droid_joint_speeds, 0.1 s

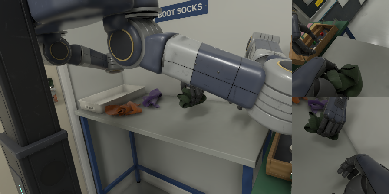R joints 84 72 -84 100 90 -65 -29, 455 -322 122, 0 1 -100, 76 65 1, 46, tips 15 16 124, 21 78 125, 4 77 125, -13 78 122, -27 80 109. L joints -1 74 -75 52 101 -75 -67, 488 -118 93, 0 0 -100, 40 92 0, 24, tips 16 -26 124, 21 -65 125, 4 -65 125, -13 -60 122, -27 -62 109. Torso joints 606. Base. Camera -247 -522 384, 71 64 -29, 64 -76 -11

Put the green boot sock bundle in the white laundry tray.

[0.00, 0.00, 0.00, 0.01, 0.00, 0.00, 0.01, 0.52, 0.000, 0.000, 0.000, 0.000, 0.000, 0.000, 0.000, 0.000, 0.000, 0.000, 0.000, 0.000, 0.000, 0.000, 0.000, 0.24, -0.03, -0.02, 0.31, -0.07, 0.04, 0.30, 0.77, 0.000, 0.000, 0.000, 0.000, 0.000, 0.000, 0.000, 0.000, 0.000, 0.000, 0.000, 0.000, 0.000, 0.000, 0.000, 0.000, 0.000, 0.000, 0.00]
